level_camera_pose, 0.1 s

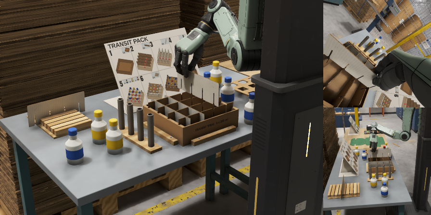R 84 590 1716, -16 98 12, -80 -6 -59, 0, tips 19 48 148, 30 65 150, 7 65 149, -14 52 67. Base. Camera 780, -1 39 92, 100 2 0
R521647679484598512420494441000t500500500i500500500m500500500r500500500 B500500500

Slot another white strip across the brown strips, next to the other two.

R521649679484598511420493441000t501514495i499493497m500494497
